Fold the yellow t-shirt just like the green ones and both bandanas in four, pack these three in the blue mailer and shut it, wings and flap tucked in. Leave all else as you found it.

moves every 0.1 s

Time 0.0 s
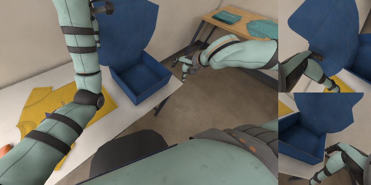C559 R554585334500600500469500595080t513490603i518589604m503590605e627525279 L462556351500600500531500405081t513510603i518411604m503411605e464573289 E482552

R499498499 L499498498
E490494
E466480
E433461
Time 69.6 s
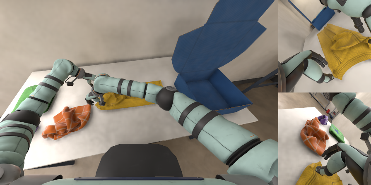C555 R439626321500600500400500503031t513517604i518561605m503562605e532576300 L431626355500600500404500471032t512483605i517439605m503438605e396586280 E500548

R498522500500495500500e489500495 L502520499500505500500
R500522500e492502495 L501521499
R502522500e493503494 L501522499
R502517499e494502495 L501517499
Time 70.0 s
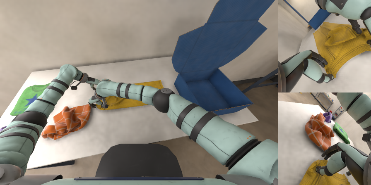C555 R438636321500600500400500500031t513517604i518561605m503562605e528577298 L431636355501600500404500474032t512483605i517439605m503438605e399590280 E500548

R501511498e495502496 L502511498
R501504498e496501497 L501505498
hold
Li501499500
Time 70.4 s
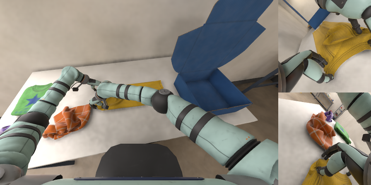C555 R438638322500600500400500500031t512517604i518561605m503562605e527577298 L431638356501600500404501473031t512483605i517439605m503439604e400592281 E500548

Lm500499501
Rt501502501i500497500m500498500 Lt500497500i500502500m500501501
R501502499t501504500i500495500m500495500 Lt500494500i500504500m500503501
Ri500495500 L500502499m500504501
Rt501505500i500495500m500495500 Lt500494500i500504500m500504501
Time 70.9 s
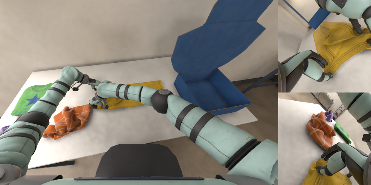C555 R438637322501600500400501500026t512518604i518557605m503557605e526577298 L431637356501600501404501474024t512478605i518442605m503442605e400592281 E500548

Ri500495500m500495500 Lt500495499i500504500m500504500
Rt501500500i500495500m500495500 Lt500495499i500504500m500504500
Ri500494500m500495500 Lt500495500i500504500m500504500
Ri500494500m500495500 Lt500497500i500505500
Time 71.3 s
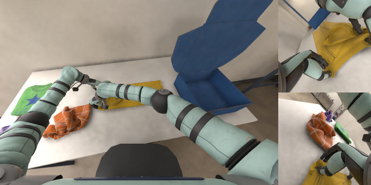C555 R438637322501600500400501500021t511518604i518551606m503552605e526577298 L431637356501600501404501474015t512473604i518445605m503445604e400592281 E500548

Ri500494500m500495500 Lt500497500m500504501
Ri500494500m500495500 Lt500496500i500505500
Ri500494499m500495500 Li500505500m500504501
Ri500493499m500495500 Lt500496500i500505500m500504500
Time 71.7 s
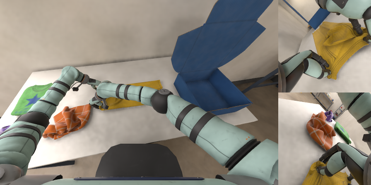C555 R438638322501600500400501500014t511518604i518543605m503545605e526577298 L431637356501600500404501474006t513469605i518450606m503450605e400592281 E500548

Ri500494499m500495500 Lt500496500i500506500m500505500
Rm500494500 Lt500495500i500506500m500505500
Rt501502500i499500500m500498499 Lt500495500i500507499
Rt502517497i499493497m500495497 Lt500494500i500502499m500505500
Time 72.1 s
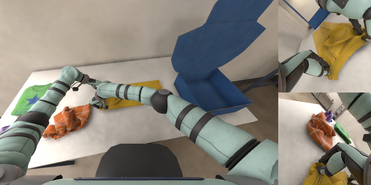C555 R438638322501600500400501500009t511518604i517539604m503541605e526577298 L431637356501600500404501474000t512466605i518455606m503454605e400591281 E500548

R501502500t504530491i498485492m501491495 Lt501492499m501500500
Rt505537484i497479487m501488493 Lt501490496i499508497m500502499
Rt505533485m502488494 Lt503476490i498519493m501508497
Rt505533484i497480487 Lt504467481i497526487m501512494
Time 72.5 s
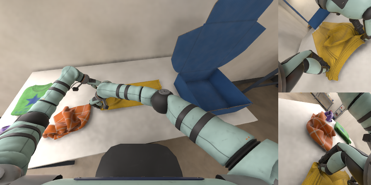C555 R438638322500600500400500500000t511526603i517536603m503539605e526577298 L431637356501600500404501474000t512459604i518457606m503456604e400591281 E500548

Rm502487493 Lt506468480i497526485m501512494
Rt506534483 Lt506471481
Li497522487
Rt506535483
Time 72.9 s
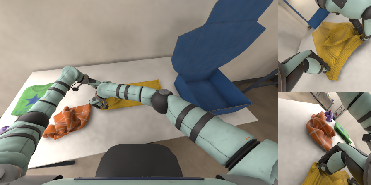C555 R438638322500600500400500500000t511526603i517536603m503538605e526577298 L431638356500600500404500474000t511455602i518462604m502459603e400592281 E500548

Lm502509495
Lt507474483m502507496
Lt507476484
hold
hold
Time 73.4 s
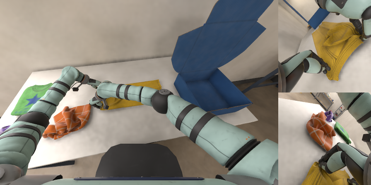C555 R438638322500600500400500500000t512530603i517536603m503538605e527577298 L431638356500600500404500474000t511452601i518463604m504463601e400592281 E500548

hold
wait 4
L500491498501501499500
L501483497501502497500
L501487497
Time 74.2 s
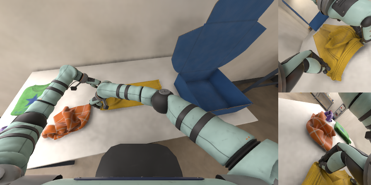C555 R438638321500600500400500500000t512530603i517536603m503538605e527577297 L431634355503600501403503475000t511452601i518463604m504463601e399591280 E500548

hold
L501497499
hold
Li497519488
L501499499t505485491i498512493m500499501
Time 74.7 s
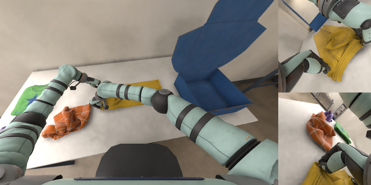C555 R438638321500600500400500500000t512530603i517536603m503538605e527577297 L431633355503600501403503475000t511452601i518463604m504463601e398590280 E500548

L501499499500501499500t502508501i500494500m499486504
L501499498t501528505i502476503m499476505
L501499497500501499500t501528505i501475501m499477505
L501498496501501499500i501477503m498478508
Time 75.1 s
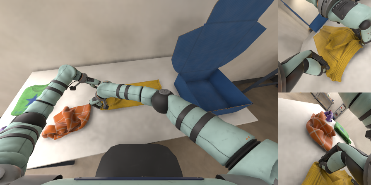C555 R438638321500600500400500500000t512530603i517536603m503538605e527577297 L432633354504600501403504476000t512452599i518459602m504461597e398591279 E500548

L501498497501501499500t500529506i501479503m498481508
L502499497500501499500t499531507i501482504
L502499497500501499500t499516501m500489502
L501498497500501499500i500498500
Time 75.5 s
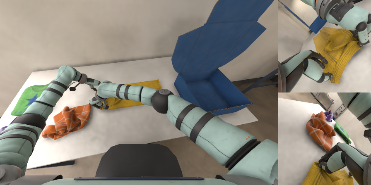C555 R438638321500600500400500500000t512530603i517536603m503538605e527577297 L432634353506600501403506478028t512480605i519437605m502442605e398591278 E500548

Li499500500
hold
L501499499
Lt501500500i499501500m501500499
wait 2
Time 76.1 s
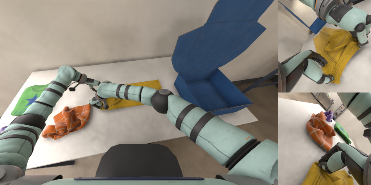C555 R438638321500600500400500500000t512530603i517536603m503538605e527577297 L432633353507600501403507479036t512485604i518437605m503437605e398591278 E500548

L501503499
L501507499
L500509499
L500509499
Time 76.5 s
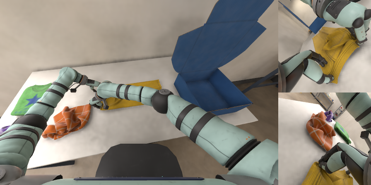C555 R438638321500600500400500500000t512530603i517536603m503538605e527577297 L432636353507600501403507479036t512485604i518437605m504437605e399592278 E500548

L501506499
L501503499
Lm500500501
hold
Lt500499500i500501500m500501500
Lt500495500i500505500m500505500
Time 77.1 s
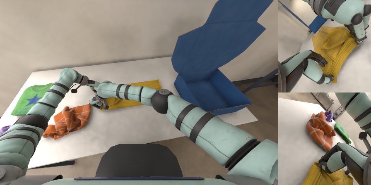C555 R438638322500600500400500500000t512530603i517536603m503538605e527577298 L432637353506600501403506478035t513485604i518437605m504437605e399593279 E500548

hold
Li500505500m500505500
Lt500496500i500505500m500505500
Lt500496500i500505500m500505500
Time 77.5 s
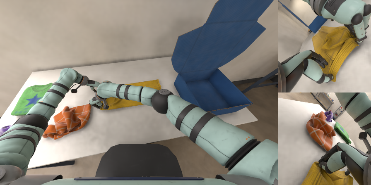C555 R438638322500600500400500500000t512530603i517536603m503538605e527577298 L432637353506600501403506478028t512482604i518442605m504441605e399593279 E500548

Lt500496500i500506500m500505500
Lt500495500i500506500m500505500
Li500506500m500506500
Lt500495500i500507500m500506500
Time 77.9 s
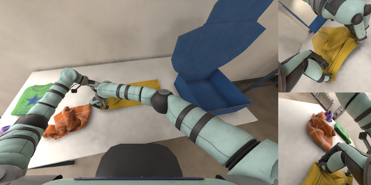C555 R438638322500600500400500500000t512530603i517536603m503538605e527577298 L432637353506600502403507479020t512479605i518448606m504447606e399593279 E500548

Lt500495500i500508499m500506499
Lt500495500i500508499m500506499
Lt500494500i500508499m500506500
Lt500494500i500507499m500505500
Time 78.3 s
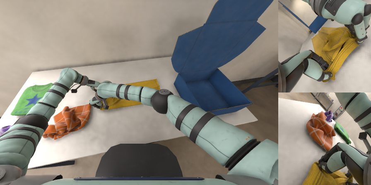C555 R438638322500600500400500500000t512530603i517536603m503538605e526577298 L432637353507600502403507478010t512476605i518454606m504453606e399593279 E500548

Lt500493500i500508498m500506500
Lt500492500m500501500
Lt501486496i498510496m500505498
Lt503472488i496518491m500511495
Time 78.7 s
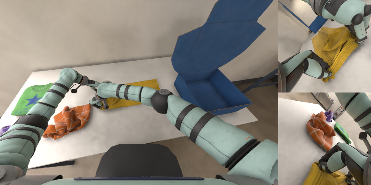C555 R438638322500600500400500500000t512530603i517536603m503538605e526577298 L432637353507600502403507479003t512472606i518459605m504455606e399593279 E500548

Lt506462479i495525485m501515492
hold
hold
Lm502512493
Lt506462479
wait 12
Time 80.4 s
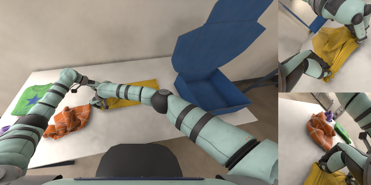C555 R438638322500600500400500500000t512530603i517536603m503538605e527577298 L432637353507600502403507478000t512471605i518459605m503459605e399593279 E500548

R503496499 L501498499
R505491500e507493508 L503493500
R508484501e511485513 L508485501
R512478500e515481515 L512478502
